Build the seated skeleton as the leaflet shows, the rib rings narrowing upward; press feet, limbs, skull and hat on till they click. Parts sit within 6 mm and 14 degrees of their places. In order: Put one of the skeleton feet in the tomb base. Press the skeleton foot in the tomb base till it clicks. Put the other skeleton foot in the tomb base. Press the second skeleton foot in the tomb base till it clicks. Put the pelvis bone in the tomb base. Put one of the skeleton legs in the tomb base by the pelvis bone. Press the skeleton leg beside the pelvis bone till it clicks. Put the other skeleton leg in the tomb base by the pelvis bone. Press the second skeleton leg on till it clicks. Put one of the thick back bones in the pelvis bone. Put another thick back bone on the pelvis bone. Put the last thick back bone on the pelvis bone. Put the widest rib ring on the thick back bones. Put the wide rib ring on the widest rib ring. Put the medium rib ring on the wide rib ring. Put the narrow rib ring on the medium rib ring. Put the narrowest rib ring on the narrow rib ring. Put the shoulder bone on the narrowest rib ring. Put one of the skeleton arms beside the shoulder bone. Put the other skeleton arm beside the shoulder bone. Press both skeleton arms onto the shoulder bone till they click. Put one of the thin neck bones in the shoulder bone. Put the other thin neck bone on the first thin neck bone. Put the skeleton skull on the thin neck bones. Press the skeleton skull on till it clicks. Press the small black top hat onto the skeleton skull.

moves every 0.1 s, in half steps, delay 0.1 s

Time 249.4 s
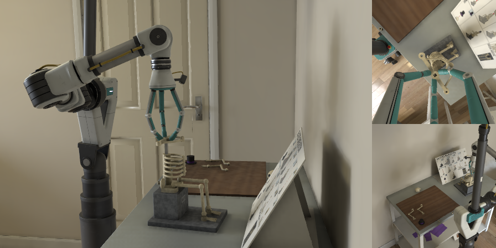C509 R484555555502600498517497402018t500486699i516510699m488508699e400515546

R500538503t500505499i489494496m508497497
R500536503
R498528504
R498516504i488493496
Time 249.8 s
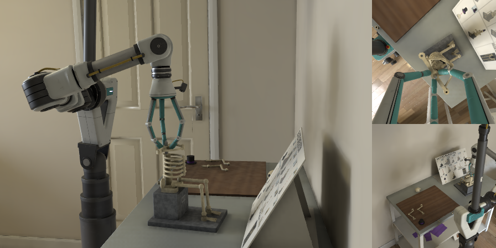C509 R484562555502600498518497402019t500486699i516510699m488508699e398517546

R498506504
hold
hold
hold
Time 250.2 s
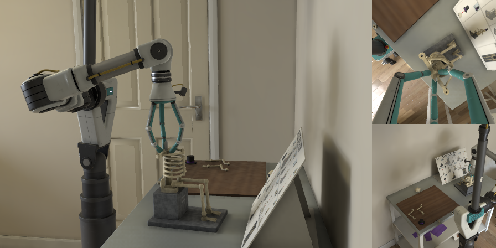C509 R484564555503600498517497402019t500486699i516510699m488508699e398518546

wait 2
Rt500503499i494496498m504498499
Rt500500499i500500501m500500501
Rt500499500i501500500m499501500
Rt500498500i501501499m499501499
Rt500497500i501501499m498501499
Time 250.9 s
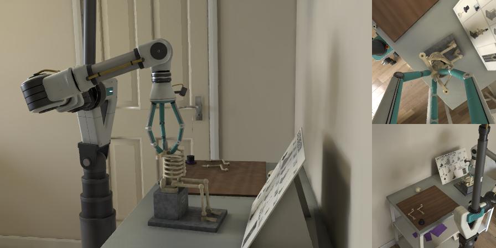C509 R484564555503600498517497402022t500485699i518511700m486509700e398518546

Rt500497500i502501500m498501500
Rt500495500i503501500m496502500
Rm496502500
Ri500499500m497501500
